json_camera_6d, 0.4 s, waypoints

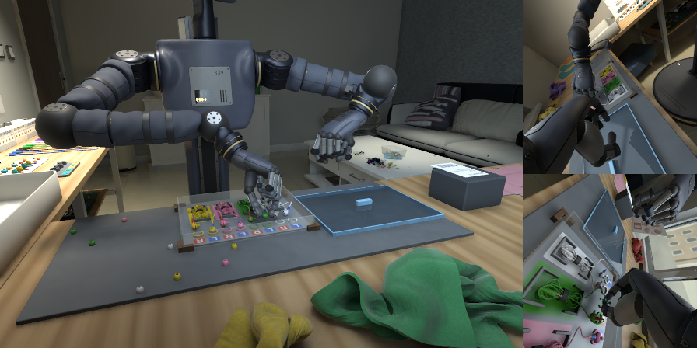R 7 80 683, 5 98 -21, 100 -5 1, 1, tips 15 36 124, 16 60 125, 6 45 66, -10 42 58, -22 41 53. L 175 -23 784, 1 95 31, 95 -11 29, 11, tips 17 -28 107, 17 -65 108, 7 -44 74, -10 -40 66, -21 -39 59. Base. Camera 324, -2 -95 -30
{"right": {"position": [0.007, 0.080, 0.683], "rotation": [0.004, 0.207, 0.978, 0.999, -0.046, 0.006], "gripper": 0.001, "thumb": [0.015, 0.036, 0.124], "index": [0.016, 0.060, 0.125], "middle": [0.006, 0.045, 0.066], "ring": [-0.010, 0.042, 0.058], "little": [-0.022, 0.041, 0.053]}, "left": {"position": [0.175, -0.023, 0.784], "rotation": [-0.312, -0.288, 0.906, 0.950, -0.109, 0.293], "gripper": 0.011, "thumb": [0.017, -0.028, 0.107], "index": [0.017, -0.065, 0.108], "middle": [0.007, -0.044, 0.074], "ring": [-0.010, -0.040, 0.066], "little": [-0.021, -0.039, 0.059]}, "base": [0.000, 0.000, 0.000]}

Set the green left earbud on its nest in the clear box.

{"right": {"position": [0.010, 0.085, 0.677], "rotation": [-0.214, 0.466, 0.859, 0.946, -0.121, 0.302], "gripper": 0.000, "thumb": [0.016, 0.041, 0.123], "index": [0.017, 0.055, 0.124], "middle": [0.006, 0.045, 0.066], "ring": [-0.011, 0.042, 0.058], "little": [-0.021, 0.040, 0.053]}, "left": {"position": [0.175, -0.024, 0.784], "rotation": [-0.312, -0.287, 0.906, 0.950, -0.109, 0.292], "gripper": 0.011, "thumb": [0.017, -0.028, 0.107], "index": [0.017, -0.065, 0.108], "middle": [0.007, -0.044, 0.074], "ring": [-0.010, -0.040, 0.066], "little": [-0.021, -0.039, 0.059]}, "base": [0.000, 0.000, 0.000]}
